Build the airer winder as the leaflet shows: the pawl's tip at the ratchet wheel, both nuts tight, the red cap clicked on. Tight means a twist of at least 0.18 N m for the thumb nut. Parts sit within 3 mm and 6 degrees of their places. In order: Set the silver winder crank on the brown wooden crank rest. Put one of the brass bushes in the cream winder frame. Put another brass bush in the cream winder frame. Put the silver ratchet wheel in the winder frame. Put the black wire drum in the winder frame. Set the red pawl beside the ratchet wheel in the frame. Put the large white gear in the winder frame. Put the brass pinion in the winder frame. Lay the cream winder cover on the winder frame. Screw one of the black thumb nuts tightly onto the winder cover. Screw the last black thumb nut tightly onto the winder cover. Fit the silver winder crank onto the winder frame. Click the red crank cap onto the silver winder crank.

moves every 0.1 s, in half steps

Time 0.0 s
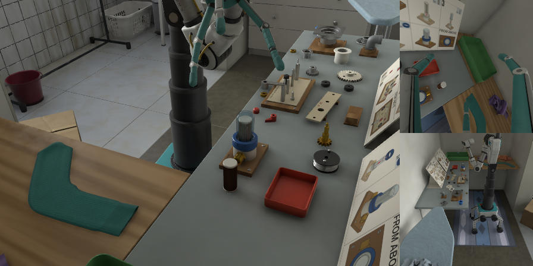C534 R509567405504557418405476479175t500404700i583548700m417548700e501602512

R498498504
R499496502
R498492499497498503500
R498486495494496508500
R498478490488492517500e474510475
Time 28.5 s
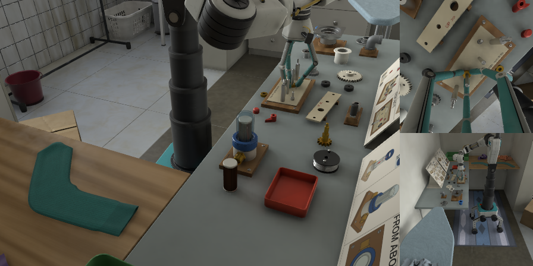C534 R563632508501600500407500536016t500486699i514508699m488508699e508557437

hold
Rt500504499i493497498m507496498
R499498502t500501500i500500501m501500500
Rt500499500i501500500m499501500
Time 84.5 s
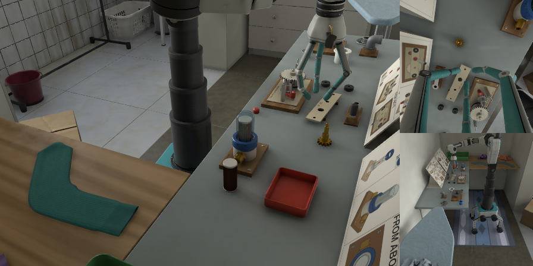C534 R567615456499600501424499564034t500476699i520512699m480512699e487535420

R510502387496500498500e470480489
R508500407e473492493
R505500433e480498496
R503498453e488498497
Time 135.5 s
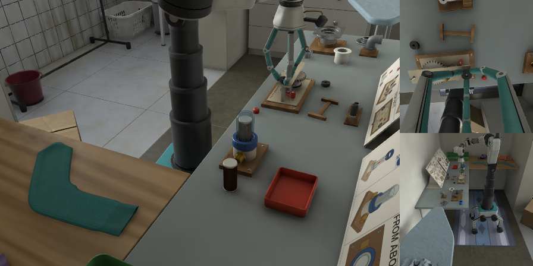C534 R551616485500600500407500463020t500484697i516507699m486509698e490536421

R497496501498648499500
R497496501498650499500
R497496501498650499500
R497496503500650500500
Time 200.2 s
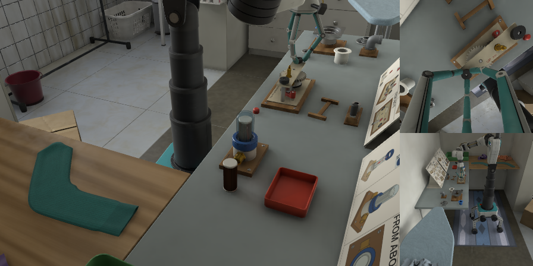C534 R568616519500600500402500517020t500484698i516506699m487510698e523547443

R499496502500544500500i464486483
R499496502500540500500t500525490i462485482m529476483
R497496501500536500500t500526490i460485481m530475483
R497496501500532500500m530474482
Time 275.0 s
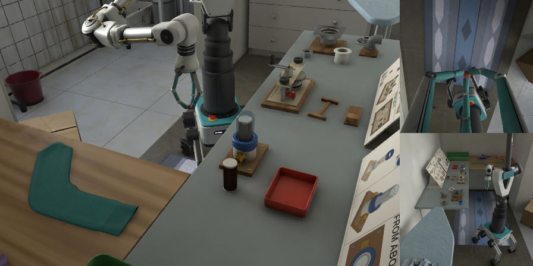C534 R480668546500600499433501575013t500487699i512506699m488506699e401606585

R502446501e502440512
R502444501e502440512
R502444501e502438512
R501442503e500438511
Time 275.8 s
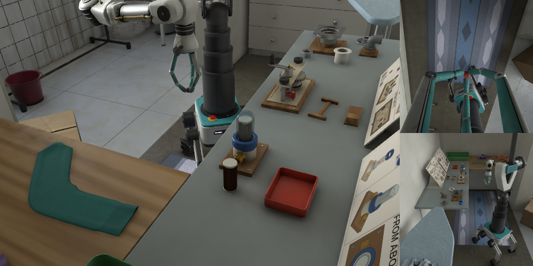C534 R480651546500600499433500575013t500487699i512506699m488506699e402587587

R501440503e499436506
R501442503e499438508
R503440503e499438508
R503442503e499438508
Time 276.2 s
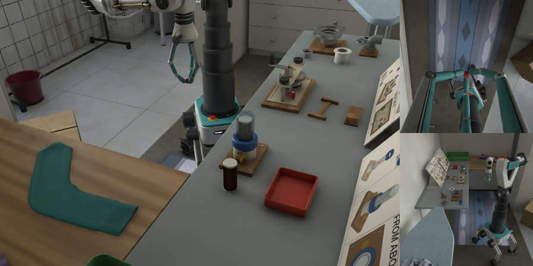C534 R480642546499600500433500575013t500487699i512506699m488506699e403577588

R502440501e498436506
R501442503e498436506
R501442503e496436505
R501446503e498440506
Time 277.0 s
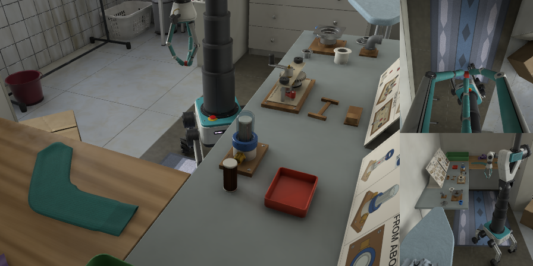C534 R480626546499600500433500575013t500487699i512506699m488506699e403559589

hold
hold
hold
hold
R502490501500496500500
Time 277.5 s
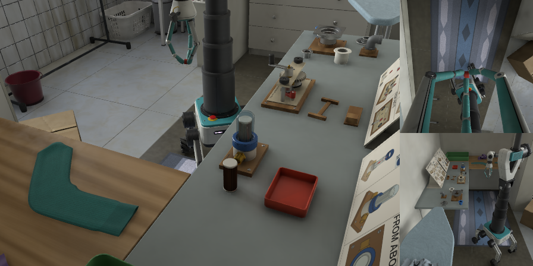C534 R480625546499600500433500575013t500487699i512506699m488506699e403557589

R502482501500490500500
R502468501500480500500
R503456503500472500500
R503442503500462500500
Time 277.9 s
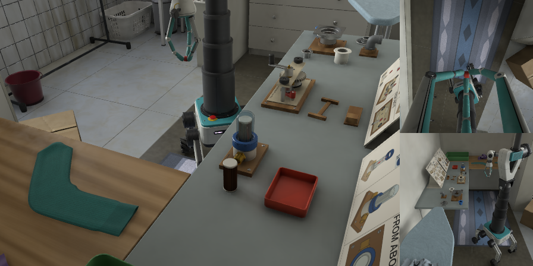C534 R480621546499600500427500569013t500487699i512506699m488506699e403555588

R503430503502452501500
R502416501502442501500
R502408501502438501500
R502408501500438500500
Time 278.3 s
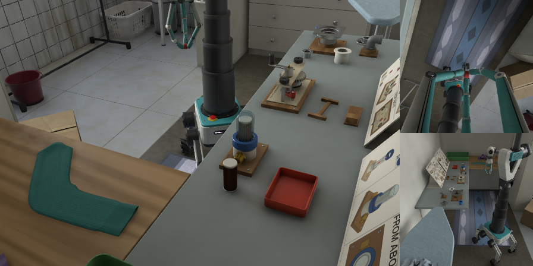C534 R480609546499600500410499545013t500487699i512506699m488506699e402550585

R501412503500442500500e490448483
R501424503500450500500e489444484
R501436503500458500500e490450487
R501452503502468501500
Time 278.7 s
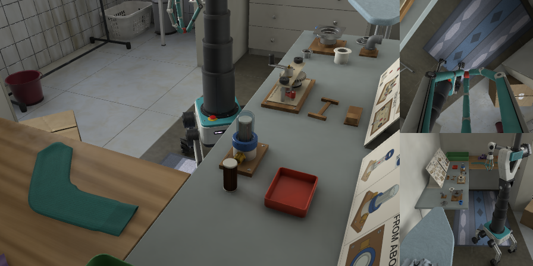C534 R480597546499600500401500516013t500487699i512506699m488506699e401542582

R503466503502476501500
R503480503
hold
R501494503
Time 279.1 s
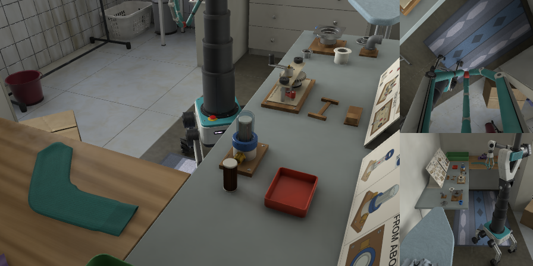C534 R480593546499600500400499506013t500487699i512506699m488506699e402539581

hold
hold
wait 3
R505498504
hold
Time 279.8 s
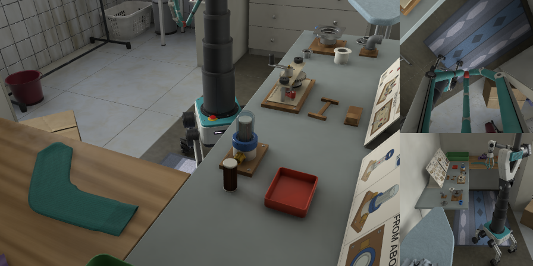C534 R480593546499600500400499506013t500487699i512506699m488506699e402539581

hold
hold
hold
B501499502
B504495509
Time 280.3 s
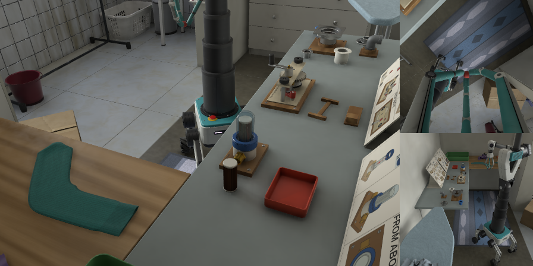C534 R481593546499600500400499505013t500487699i512506699m488506699e402539580

B508489519
B512482530
B516476540
B520471549
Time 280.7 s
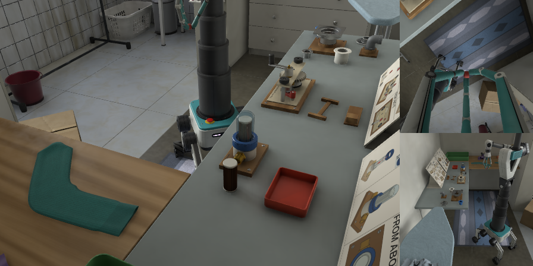C534 R485593537499600500400499496013t500487699i512506699m488506699e402539567

B524467558
Ri493493497m505496498 B527464565
B530461571
B532458576
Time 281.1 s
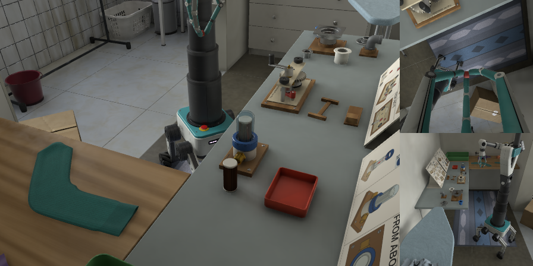C534 R496593520499600500403499477013t500487699i512506699m489507699e409539535

B534456580
B535455583
B535454584
B535454583
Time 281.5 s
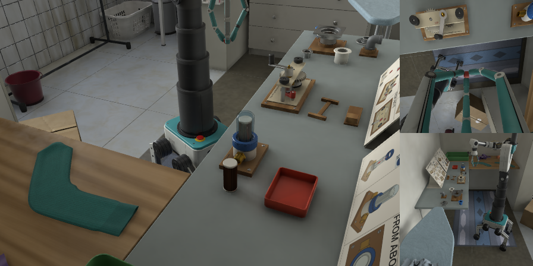C534 R515593503499600500411499454013t500487699i512506699m489507699e427539497

B534455581
B533456578
B531459574
B529462569
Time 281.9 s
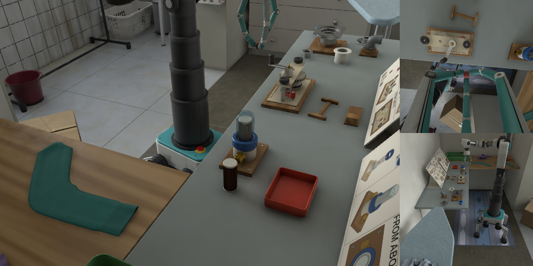C534 R536593491499600500424499435013t500487699i512506699m489507699e453539466

B525466562
B522470554
B518475545
B514480535
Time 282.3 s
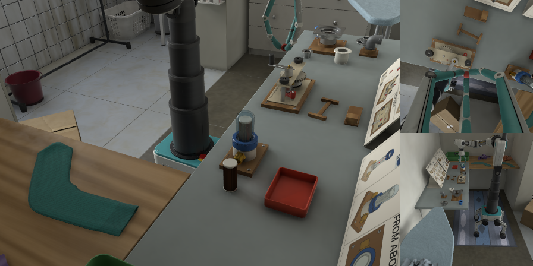C534 R551593487499600500434499425013t500487699i512506699m489507699e475539448

B510485525
B506491515
hold
hold
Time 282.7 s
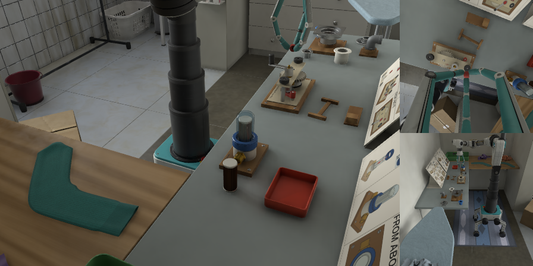C534 R555593486499600500437499422013t500487699i512506699m489507699e482539443

hold
hold
hold
Ri493494498m505495498
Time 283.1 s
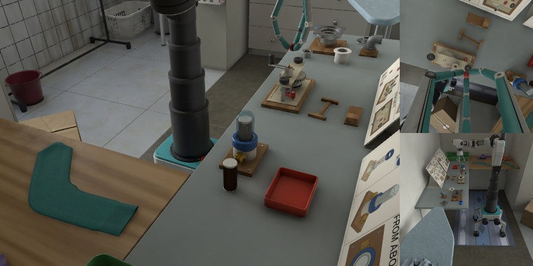C534 R555593486499600500437499422013t500487699i512506699m489507699e481539443

hold
hold
hold
R502498496500494500500
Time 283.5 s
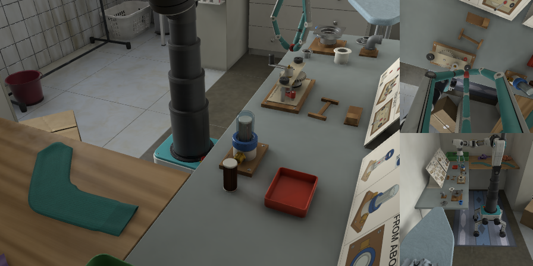C534 R555593486499600500437499422013t500487699i512506700m489506699e481539443

R503500488500486500500
R509500475500474500500
R511502464500462500500
R518504449500448500500
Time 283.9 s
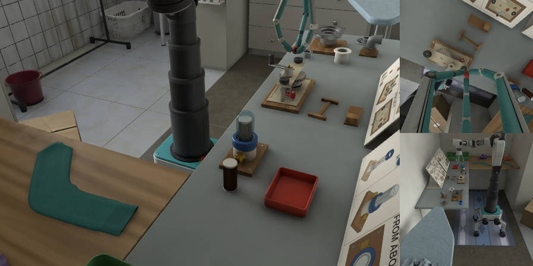C534 R556593482499600500449499414013t500487699i512506700m489506699e480538442

R523506436500436500500
R528508421501422498500
R531508409501412498500
R533510399501402498500
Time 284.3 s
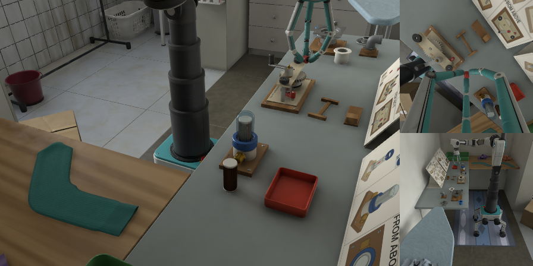C534 R561595468499600500490500400013t500487699i512506700m489506699e478536441

R536512396499398497500
R535520400499400497500
R533532410498410499500
R526548424498424499500
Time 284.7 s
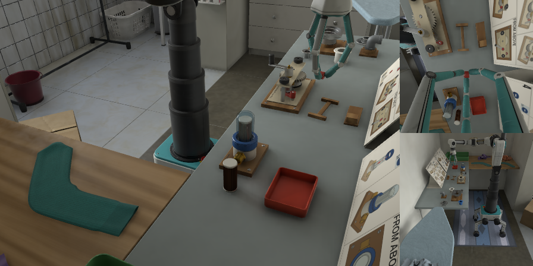C534 R566599452500600500542501409013t500487699i512506700m489506699e478534441

R522566440498438499500
R514584458498456499500
R509596474499472497500
R503598488
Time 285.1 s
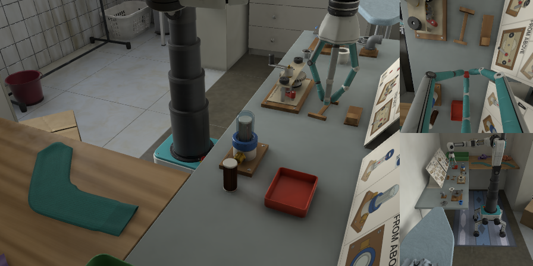C534 R569613444500600500563500422013t500487699i512506700m489506699e480537442

R502592496499494497500
R499580502
R498566504498498499500
R498550504
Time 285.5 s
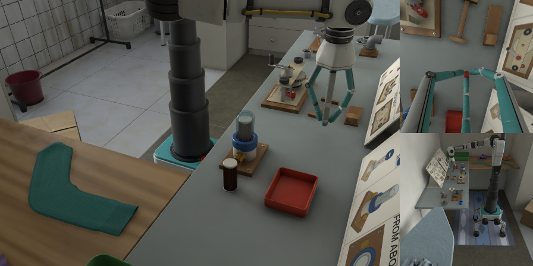C534 R569626444500600500565500424013t500487699i512506700m489506699e480543444

R498534504
R499518502
R499506502
R499500502i492494497
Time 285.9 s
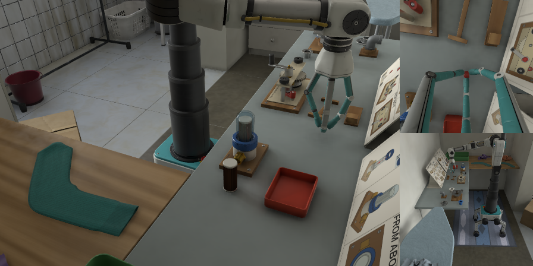C534 R569630444500600500565500424013t500487699i512506700m489506699e480544444

hold
hold
R498510504
R498520504
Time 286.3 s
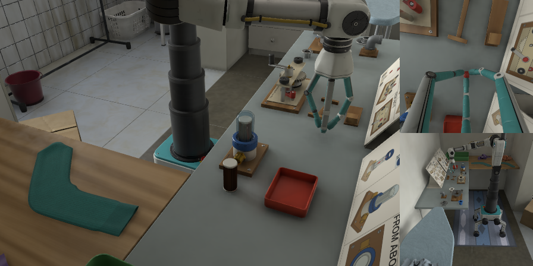C534 R569630444500600500565500424013t500487699i511507700m488506699e480544444

R498526504
R499522502
R499516502
R498512504
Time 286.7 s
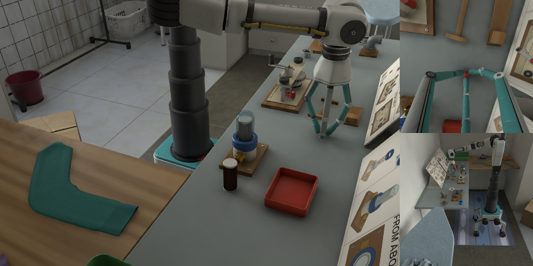C534 R569634444500600500565500424013t500487699i511507700m488506699e481546445

hold
hold
hold
R501502503502500501500t500503499i496496498m502497499
Rt500499500i500499500m501500500
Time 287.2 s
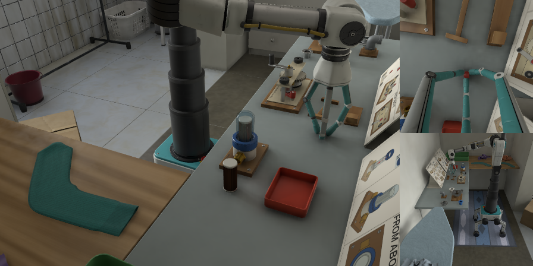C534 R569635444500600500565500424013t500487699i511507700m488506699e481546445

Ri501500500m499500500
Rt500499500i502501500m499501500
Rt500499500i502501500m498501500
Rt500497500i502502500m497502500
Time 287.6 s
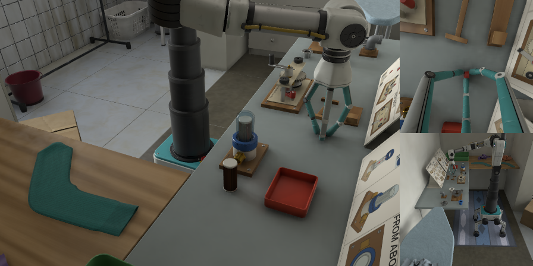C534 R569636444500600501565501424017t500485699i513508699m487507699e481547445

Rt500494500i507504500m495503500
Ri507504500
Ri506503500m497502500
Ri501500500
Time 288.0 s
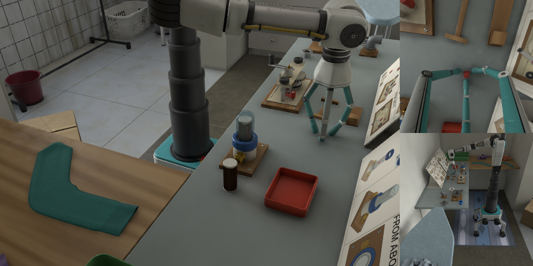C534 R569635444500600501565501424030t500479699i520512699m482510699e481547445

Ri499499500
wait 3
R499486502
R499474502
R499456502
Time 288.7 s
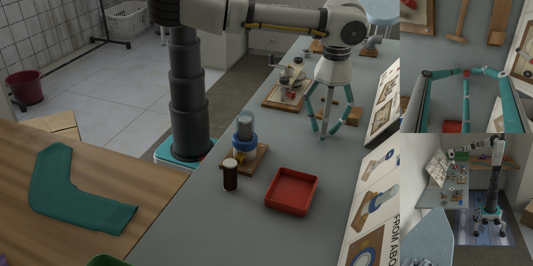C534 R569633444500600501565500424030t500479699i519511699m481510699e481546445

R498446504
R498446504
R498456504
R499472502
